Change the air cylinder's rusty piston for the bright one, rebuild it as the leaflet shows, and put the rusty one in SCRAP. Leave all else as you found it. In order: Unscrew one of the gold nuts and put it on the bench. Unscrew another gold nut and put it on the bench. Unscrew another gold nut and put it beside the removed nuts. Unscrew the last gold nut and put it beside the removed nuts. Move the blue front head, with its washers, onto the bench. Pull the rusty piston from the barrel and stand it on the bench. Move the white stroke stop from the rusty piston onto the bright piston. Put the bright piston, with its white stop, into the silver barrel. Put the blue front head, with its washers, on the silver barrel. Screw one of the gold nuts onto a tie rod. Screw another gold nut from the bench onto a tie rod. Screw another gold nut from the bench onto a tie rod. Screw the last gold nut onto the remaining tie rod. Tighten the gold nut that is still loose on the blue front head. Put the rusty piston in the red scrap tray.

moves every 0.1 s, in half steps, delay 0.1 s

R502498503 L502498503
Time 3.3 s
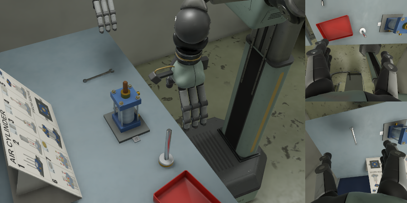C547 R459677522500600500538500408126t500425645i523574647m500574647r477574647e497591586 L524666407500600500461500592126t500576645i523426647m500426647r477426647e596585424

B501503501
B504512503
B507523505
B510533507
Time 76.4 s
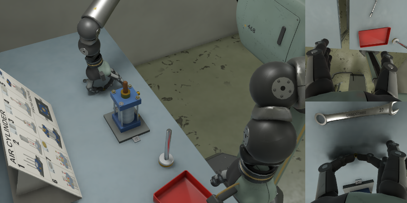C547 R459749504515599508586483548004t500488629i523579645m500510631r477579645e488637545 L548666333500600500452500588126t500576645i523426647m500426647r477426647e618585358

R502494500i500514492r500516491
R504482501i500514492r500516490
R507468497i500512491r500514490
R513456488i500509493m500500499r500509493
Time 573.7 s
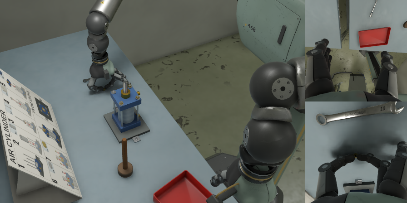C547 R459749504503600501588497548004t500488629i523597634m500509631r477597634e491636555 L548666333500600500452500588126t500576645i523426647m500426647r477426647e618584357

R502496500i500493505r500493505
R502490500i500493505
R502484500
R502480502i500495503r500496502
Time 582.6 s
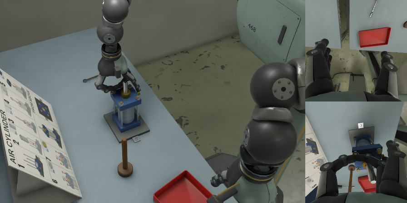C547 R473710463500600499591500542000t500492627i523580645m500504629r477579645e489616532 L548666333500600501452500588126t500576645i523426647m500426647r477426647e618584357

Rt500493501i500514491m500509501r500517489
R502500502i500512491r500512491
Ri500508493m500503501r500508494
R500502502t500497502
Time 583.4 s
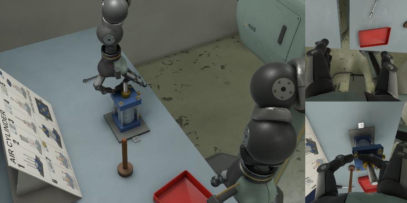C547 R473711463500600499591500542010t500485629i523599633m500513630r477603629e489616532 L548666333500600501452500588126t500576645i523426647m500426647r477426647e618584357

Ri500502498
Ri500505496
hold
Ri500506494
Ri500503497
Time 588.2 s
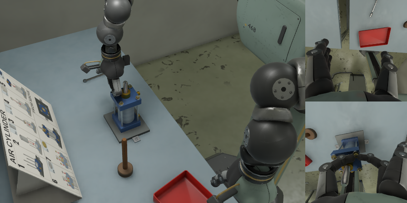C547 R473711463500600500462500592004t500488630i523600632m500510631r477602629e492607528 L548666333500600501452500588126t500576645i523426647m500426647r477426647e618584357

Ri500499500m500495496r500495504
R502500502500506500500t500504498i500499501m500495497r500495504
R502500502500542500500i500499501
R502500502500580500500m500494497r500496504
R502500502500596500500t500505497i500498501m500493496r500495504
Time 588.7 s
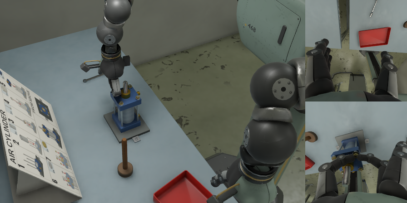C547 R473711463500600500475500597004t500488629i523597634m500510630r477598633e492608529 L548666333500600501452500588126t500576645i523426647m500426647r477426647e618584357

R502500502500600500500i500497502m500492496r500494505
R502500502500598500500
R502500502500600500500t500506497i500494504m500490495r500496503e495516497
R500500502500600500500t500507496i500493504m500490494r500499500
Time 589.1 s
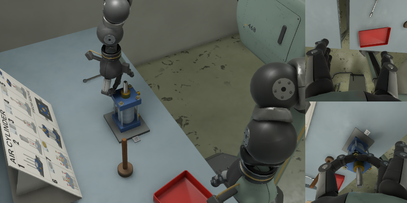C547 R473711463500600500547500588004t500488629i523594636m500510630r477593637e490613530 L548666333500600501452500588126t500576645i523426647m500426647r477426647e618585357

R500500502500592500500i500493504m500489494r500499500e497510493
R501500504500556500500t500508495i500493504m500488493r500498501
R501500504500520500500i500493504r500493504
Ri500493504
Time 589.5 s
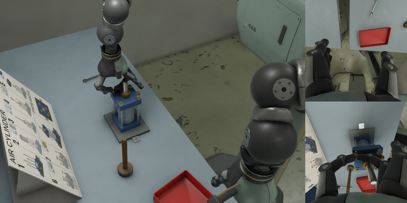C547 R473711463500600500590500544004t500488629i523586641m500510631r477590639e490615531 L548666333500600501452500588126t500576645i523426647m500426647r477426647e618584357

Ri500494503r500494504
Rt500506497i500497501m500491495r500497502
R499500504500498500500t500502499i500501499m500497499r500501499
R499500504500488500500t500499500i500504498m500501500r500503498
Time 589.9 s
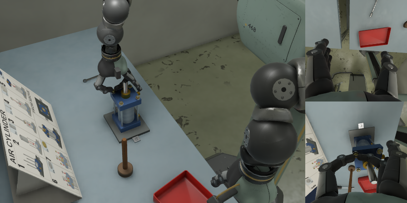C547 R473711463500600500591500542004t500488629i523579645m500510631r477583643e490615531 L548666333500600501452500588126t500576645i523426647m500426647r477426647e618584357

R501500504500450500500
R502500502500412500500t500498500m500501500e505482487
R502500500500394500500m500501500
R502498500500392500500m500501500
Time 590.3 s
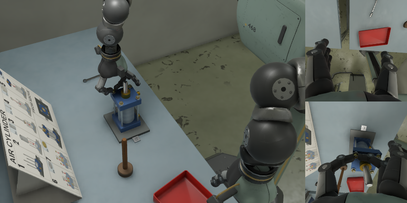C547 R473711463500600501570500572006t500487629i523583643m500511631r477586641e490613530 L548666333500600501452500588126t500576645i523426647m500426647r477426647e618584357

R502498502498392500500m500501500e506482489
R502498502498392500500
R502498502500390500500i500510494r500508495e502494492
R502498502500398500500i500513492r500512492
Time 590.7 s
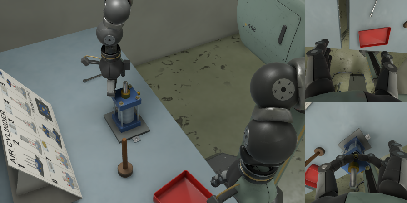C547 R473711463500600500495500600008t500486629i523583643m500512631r477586641e492608529 L548666333500600501452500588126t500576645i523426647m500426647r477426647e618584357

R502500502500438500500i500513491r500512492
R502498502500478500500i500510492r500508493
R502498502i500507495
R502498502r500504496
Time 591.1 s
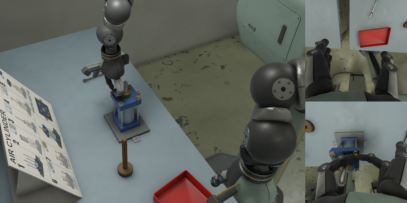C547 R473711463500600501448499585008t500486629i523597634m500512631r477598633e492607528 L548666333500600501452500588126t500576645i523426647m500426647r477426647e618584357

Rt500502500i500503498m500498500r500505495
Rt500505500m500495500
hold
Rt500500499m500499499
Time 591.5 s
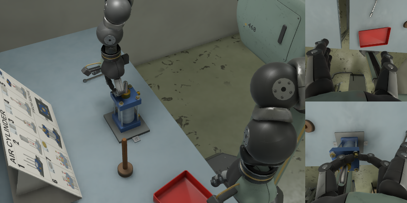C547 R473711463500600501448499586005t500488629i523602630m500511631r477598634e492607528 L548666333500600501452500588126t500576645i523426647m500426647r477426647e618584357

Rt500503497i500499501m500494496r500504497
Ri500497502r500502498
R502500502500506500500i500496503m500494497r500500499
R502500502500536500500t500504498i500496503m500493497r500498502
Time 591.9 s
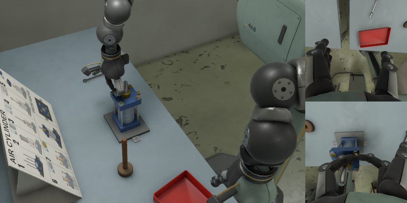C547 R473711463500600501449499586005t500487629i523600632m500511631r477599632e492607528 L548666333500600501452500588126t500576645i523426647m500426647r477426647e618584357

R502500502500570500500t500505497i500494505m500492496r500494505
R502500502500586500500i500494505
R502500502500588500500t500506497i500493505m500491495r500496503
R502500502500588502500
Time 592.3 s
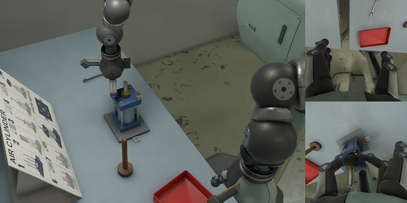C547 R473711463500600501498499600005t500487629i523594636m500511631r477593637e491610529 L548666333500600501452500588126t500576645i523426647m500426647r477426647e618584357

R502500502500588502500t500507496i500496503m500489494r500500499
R502500502500586500500i500495503m500488493r500499500
R502500502500586500500e496514497
R500500502500588500500t500508495r500501499e501496494
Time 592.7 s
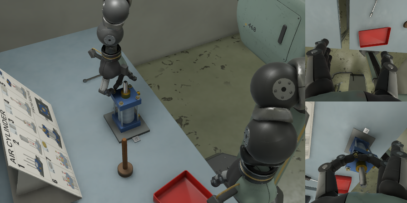C547 R473711463500600501561500580005t500488629i523588641m500511631r477587641e490615530 L548666333500600501452500588126t500576645i523426647m500426647r477426647e618584357

R500500502500582500500i500496502e501494494
R502500502500550500500i500495502r500503498
hold
R499500504500502500500i500495502
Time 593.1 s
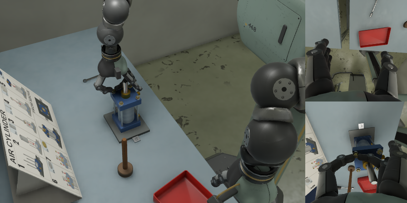C547 R473711463500600501590500543005t500488629i523582643m500511631r477585643e490614530 L548666333500600501452500588126t500576645i523426647m500426647r477426647e618584357

hold
Rt500506497i500498501m500490495r500503498
R501500504498498500500t500502499i500501500m500496498r500501500
R502500502498490500500t500499500i500502499m500501500
R502500502500458500500
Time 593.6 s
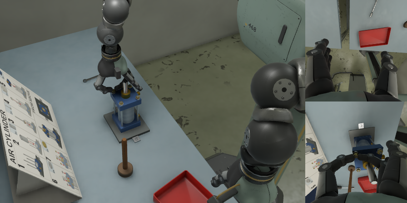C547 R473711463500600500590500544005t500488629i523580644m500511631r477586642e490614531 L548666333500600501452500588126t500576645i523426647m500426647r477426647e618584357

R502500502500424500500t500498500r500499500
R502500502500408500500m500501500r500500501e506480489
R502498502500406500500t500499500i500503499r500502499
R504496503500406500500i500504498r500503498
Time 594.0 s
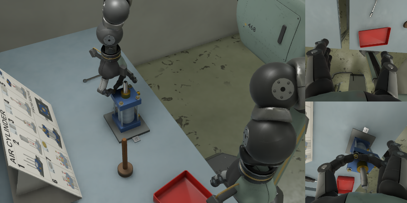C547 R473711463500600501552500585008t500486629i523581644m500512631r477586642e490612530 L548666333500600501452500588126t500576645i523426647m500426647r477426647e618584357

R502498502498406500500i500507497r500505497
R502500502498408500500i500512493r500510493
R502498502500414500500i500512492r500508494e501496494
R502498500500446500500i500509493r500505496
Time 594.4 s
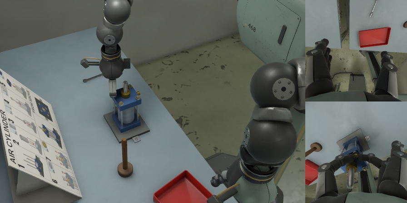C547 R473711463500600500485500599008t500486629i523591638m500512631r477591638e492608529 L548666333500600501452500588126t500576645i523426647m500426647r477426647e618584357

Ri500507494r500507495
Ri500506495r500508493
Ri500505496r500507494
Rt500502500m500498500r500505496
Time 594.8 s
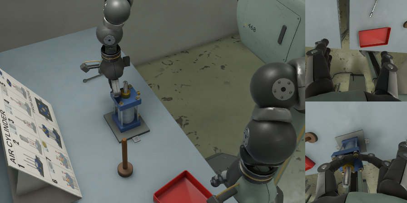C547 R473711463500600500469500595008t500486629i523600631m500512631r477599632e492608528 L548666333500600501452500588126t500576645i523426647m500426647r477426647e618584357

Rt500505500m500495500
Rm500495500
Rt500502500m500500499
Rt500502498i500499501m500495497r500499501
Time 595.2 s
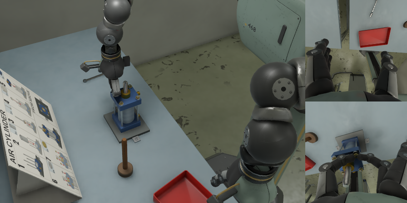C547 R473711463500600500469500595004t500488630i523602629m500510632r477603629e492608528 L548666333500600501452500588126t500576645i523426647m500426647r477426647e618584357

Ri500496504m500494496r500497503
R502500502500506500500t500502498i500495504r500496504
R502500502500540500500
R502500502500576502500t500503498i500497503r500497503
R502500502500590500500i500495504m500493497
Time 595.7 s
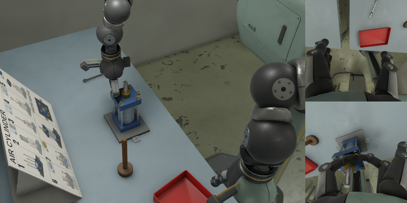C547 R473711463500600500482500598004t500488629i523598633m500510630r477599633e491609529 L548666333500600501452500588126t500576645i523426647m500426647r477426647e618584357

R502500502500594500500t500504498i500494504r500498501
R502500502500596500500i500496503m500492496r500498502
R502500502500594500500t500505497i500496502m500491496r500496503
R502500502500594500500t500506497i500495503m500491495r500494504e497512495
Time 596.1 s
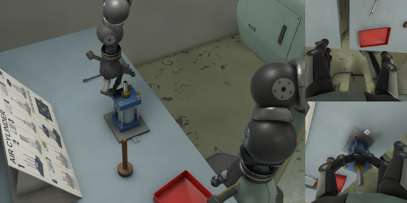C547 R473711463500600500551500586004t500488629i523592637m500510631r477596635e490614531 L548666333500600501452500588126t500576645i523426647m500426647r477426647e618584357

R502500502500588500500t500506496i500495503m500490494e502494492
R502500502500554500500t500507496i500493504m500489494r500495503
R501500504500518500500m500488493r500494504
Rt500508495i500494503r500493504
